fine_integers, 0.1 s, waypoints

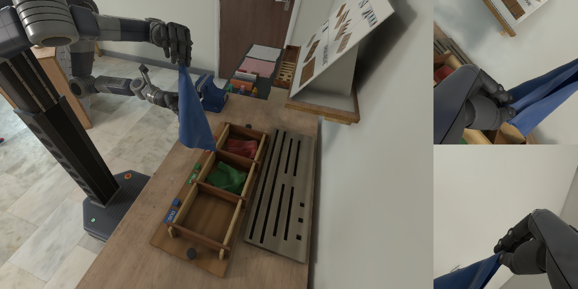R 594 23 460, 51 -75 -43, 57 -8 82, 0, tips 15 43 124, 24 50 126, 5 49 125, -13 47 122, -27 49 110. L 541 55 257, 63 -78 -2, -78 -63 0, 0, tips 16 -43 124, 24 -52 126, 3 -48 126, -12 -47 122, -28 -49 109. Base. Camera 854 -438 720, -23 64 -74, 94 35 1
59372,2330,46017,17463,9981,1051,0,1461,4282,12437,2393,4992,12553,454,4888,12546,-1282,4744,12157,-2717,4922,10965,54142,5474,25662,17076,-8123,16750,0,1625,-4336,12432,2405,-5205,12627,297,-4794,12596,-1234,-4710,12199,-2803,-4874,10905,0,0,0

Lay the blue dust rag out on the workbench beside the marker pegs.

59410,2377,45996,17459,10011,1065,0,1692,6354,11554,1990,3706,11980,486,4212,12212,-1282,4738,12158,-2709,4918,10965,54137,5480,25665,17142,-8014,16858,0,1765,-6364,11557,2033,-3865,12100,468,-4188,12294,-1234,-4704,12200,-2793,-4870,10905,32,-1,0
